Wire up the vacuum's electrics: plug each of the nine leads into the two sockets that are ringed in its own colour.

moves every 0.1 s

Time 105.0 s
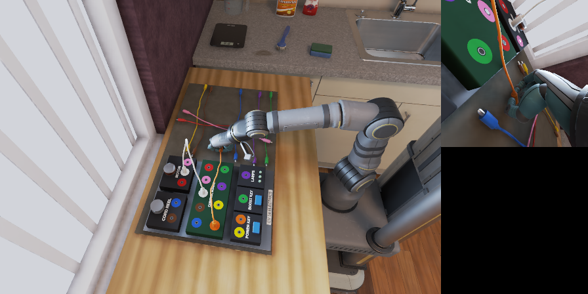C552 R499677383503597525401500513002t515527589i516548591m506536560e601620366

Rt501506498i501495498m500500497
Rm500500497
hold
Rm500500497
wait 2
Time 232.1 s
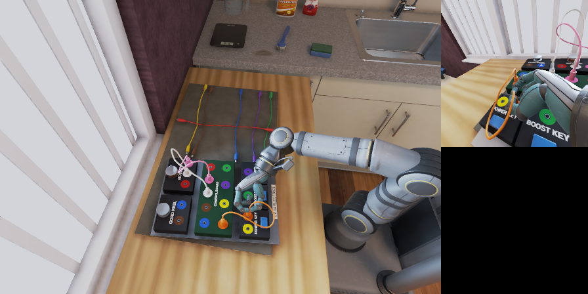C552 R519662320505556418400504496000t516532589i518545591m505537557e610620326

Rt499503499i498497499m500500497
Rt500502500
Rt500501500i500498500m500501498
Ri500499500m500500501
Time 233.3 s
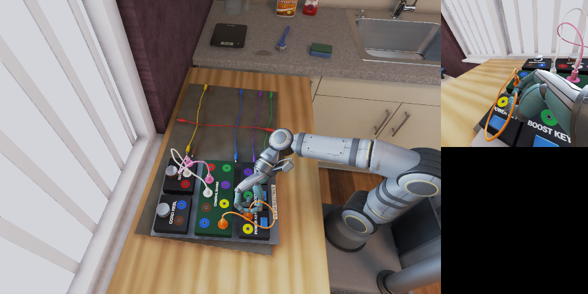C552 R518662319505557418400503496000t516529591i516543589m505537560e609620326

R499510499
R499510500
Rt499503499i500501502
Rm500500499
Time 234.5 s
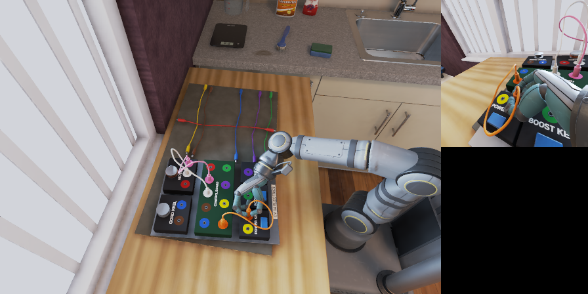C552 R518665319506557418400504496002t515528591i515549591m505537560e609620327

Rt499494500i499509500
R499497503i499505500m500500502
R499494507
R499490512
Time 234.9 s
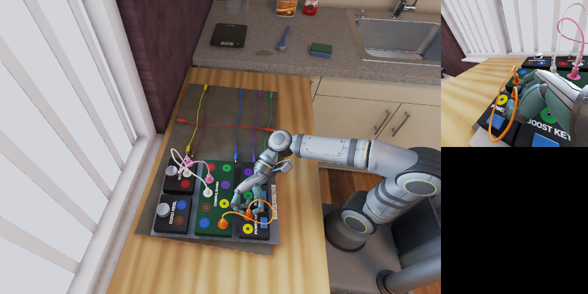C552 R518664320506556418400504496011t514523591i514556592m505536562e609620327

R498488515
R499489514
R499491512
R499494508
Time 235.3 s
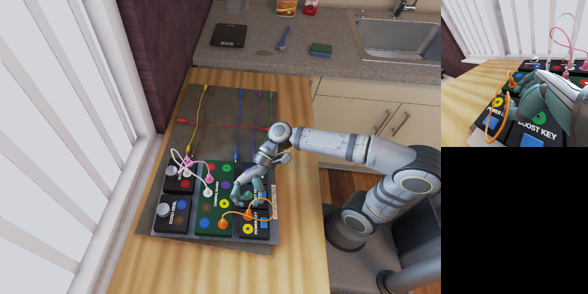C552 R518660325506556418400504496011t514523591i514556592m505536563e608620328

R499497504
hold
hold
R500501498t500502500i500497500
R501503496t501504499i501497499m500500499
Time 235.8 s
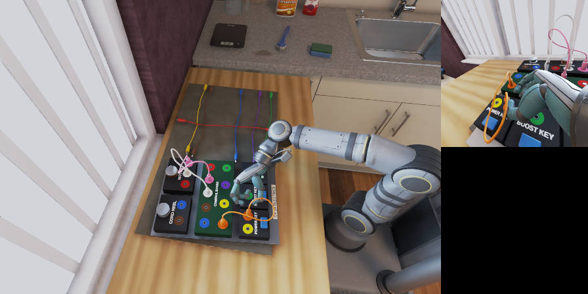C552 R518660325506556418400504496010t514524591i514555592m505536563e608620328

R501504493t500502500i500498500m499500500
R501504493t500504498i500497498m500500499
R500502493t501508497i501493497m500500498
R500500493t500499500i500499500m500500501
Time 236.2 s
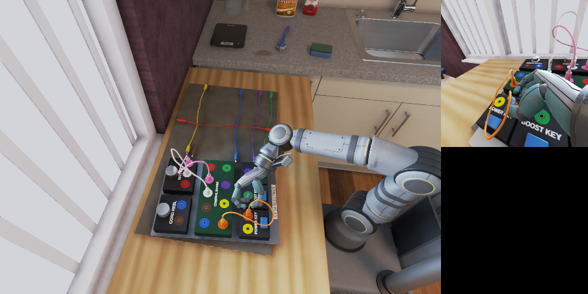C552 R518661322506556418400504496001t515530589i515550589m505536561e609620327

Rt500502499i500497499m500500499
Rt499496502i499504502m500500501
Rt500497501m500500501
hold
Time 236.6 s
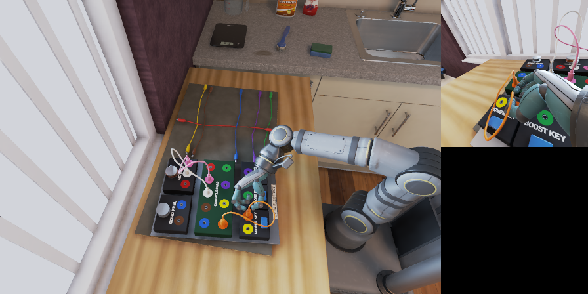C552 R518661321506556418400504496005t514527590i515553591m505536562e609620327

hold
hold
R500500500t500505500i501495500
hold
hold
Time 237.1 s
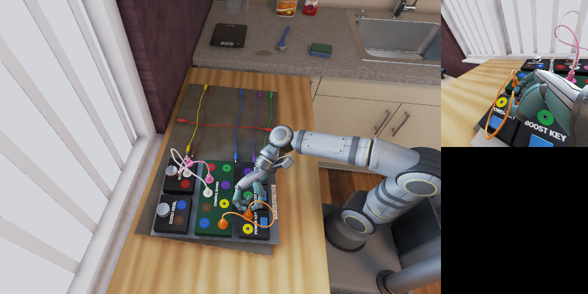C552 R518661321506556418400504496001t515529590i516550591m505536563e609620327

R500500500i500497500
Rt500499499i500498499
Rt501505497i501493496m500500498
R499501500t500499500i500499500m500501500
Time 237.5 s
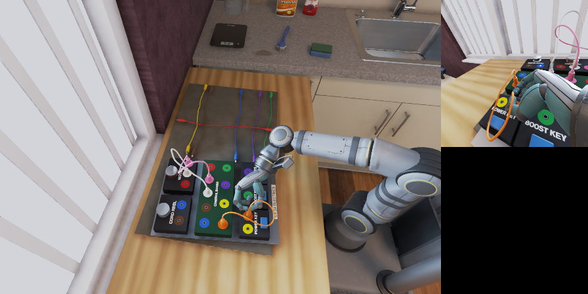C552 R519661321506556418400504496000t515531589i516547590m505536562e610620326

R499502500t501504498i501495498m500500499
R499503500t501508496i502492496m500500497
R500503499m500500497
R500503498t500508497
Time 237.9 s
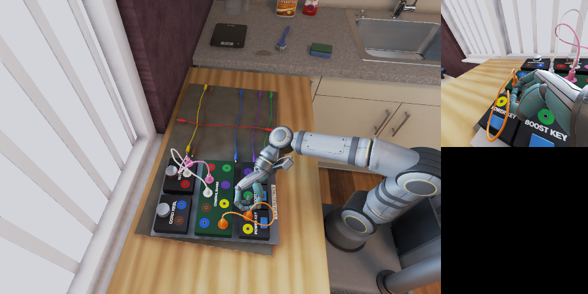C552 R518662321506556418400504496000t515534588i518543589m505537559e609620327

R500502497t500504499i499497499m500500497
Rt499500501i498500501
Rt500499502i498501502
Rt500497502i499505502m500500505
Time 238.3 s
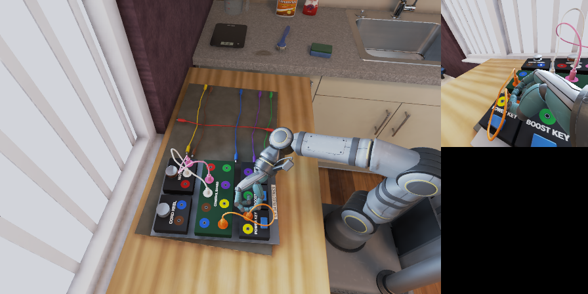C552 R519662320505556418400504496000t515533589i516543590m505537557e610620326

hold
hold
hold
hold
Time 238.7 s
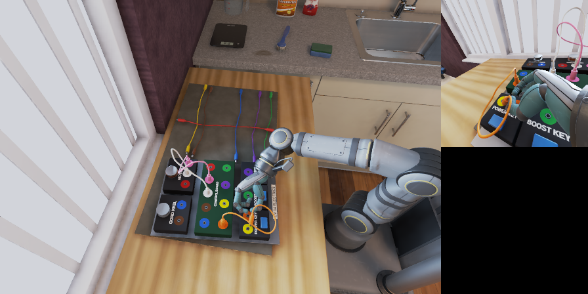C552 R519662320506556418400504496000t515531590i516548591m505537562e610620326

hold
Rt500499500i500501500
Rt500493500i499507500
Rt500492500i499508500
hold
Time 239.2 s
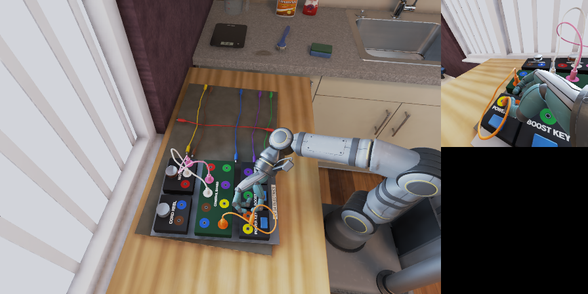C552 R519662320506556418400504496005t515527590i515553591m505537562e610620326

hold
hold
hold
hold
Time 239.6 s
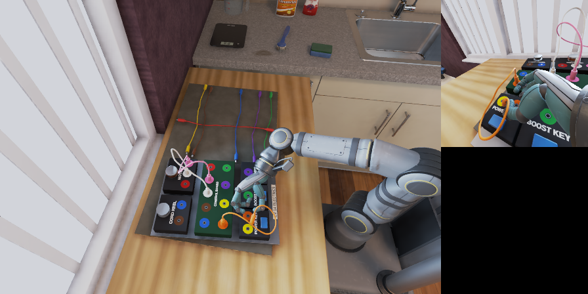C552 R519662320506556418400504496010t515523590i515556591m505537562e610620326

hold
R499498503
R499495506
R499491511
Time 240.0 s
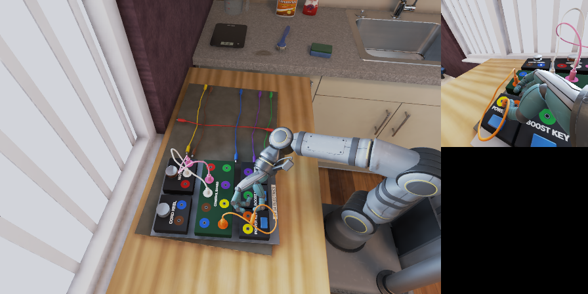C552 R518662321506556418400504496010t515523590i515556591m505537562e609620326

R499488514
R498488515
R498489513
R499493509
